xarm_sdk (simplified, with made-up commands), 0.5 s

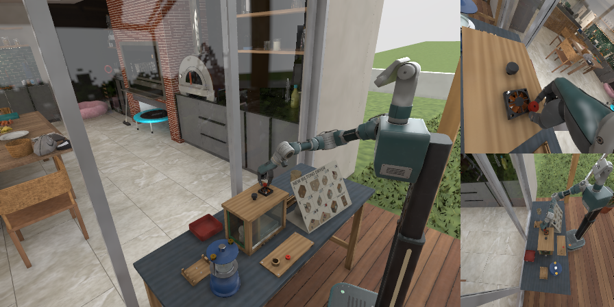R 605 39 1027, 2 -1 -100, 91 42 1, 9, tips 15 30 125, 15 63 125, 6 45 69, -10 42 62, -22 40 56. Base. Camera 177 1203 1803, 43 -79 -43, -89 -46 -5
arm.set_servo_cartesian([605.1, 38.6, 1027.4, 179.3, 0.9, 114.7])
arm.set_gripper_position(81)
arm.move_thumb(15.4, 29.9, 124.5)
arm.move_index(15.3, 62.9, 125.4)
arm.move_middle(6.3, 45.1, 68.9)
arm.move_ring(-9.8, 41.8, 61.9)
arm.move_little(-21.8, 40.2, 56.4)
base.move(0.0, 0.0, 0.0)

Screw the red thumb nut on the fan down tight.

arm.set_servo_cartesian([604.7, 39.8, 1027.8, 179.2, 0.9, 114.8])
arm.set_gripper_position(134)
arm.move_thumb(6.8, 26.6, 124.6)
arm.move_index(24.8, 66.2, 125.5)
arm.move_middle(6.2, 45.1, 68.1)
arm.move_little(-21.5, 40.2, 56.6)
base.move(0.1, 0.1, 0.0)
